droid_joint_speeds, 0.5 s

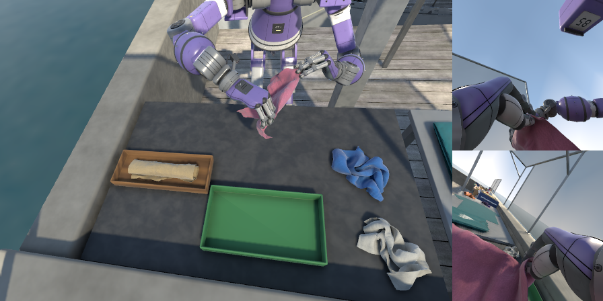R joints 116 37 -71 72 108 -46 -25, 678 -66 1101, 24 39 -89, 55 70 46, 0, tips 15 47 122, 21 55 125, 4 53 125, -13 50 122. L joints 41 25 -12 118 133 -30 -66, 478 37 1107, 34 -94 -7, -23 -1 -97, 0, tips 14 -38 125, 23 -50 126, 5 -50 125, -13 -47 121. Torso joints 397. Base. Camera 1119 -97 1647, -52 -13 -85, -7 99 -11

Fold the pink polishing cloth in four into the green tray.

[0.07, 0.04, -0.36, 0.27, -0.68, 0.23, 0.91, 1.00, 0.000, 0.000, 0.000, 0.000, 0.000, 0.000, 0.000, 0.000, 0.000, 0.000, 0.000, 0.000, 0.56, 0.83, -0.75, 0.25, -0.02, 1.06, 0.92, 1.00, 0.000, 0.000, 0.000, 0.000, 0.000, 0.000, 0.000, 0.000, 0.000, 0.000, 0.000, 0.000, 0.000, 0.000, 0.000, 0.000]
